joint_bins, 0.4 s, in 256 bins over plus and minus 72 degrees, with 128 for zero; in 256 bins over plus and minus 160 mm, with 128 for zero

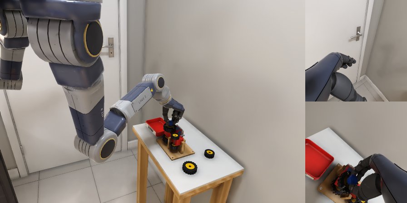R joints -32 18 18 89 -21 -72 25, 529 -107 128, -1 0 -100, 98 -19 -1, 14, tips 15 33 124, 23 64 126, 6 59 124, -10 43 56, -22 42 51. L joints 99 40 -21 132 68 -109 49, 306 420 435, 55 -35 -76, -58 -81 -5, 96, tips 15 12 123, 21 -106 124, 4 -106 125, -13 -107 122, -28 -104 102. Torso joints 607. Base. Camera -68 -589 579, 64 64 -42, 73 -68 5

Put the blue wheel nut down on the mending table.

168 133 108 120 194 123 29 0 128 129 127 128 126 127 128 126 127 127 128 128 128 128 128 128 128 128 128 128 128 128 255 128 128 128 128 128 128 128 128 128 128 128 128 128 128 128 128 128 128 128
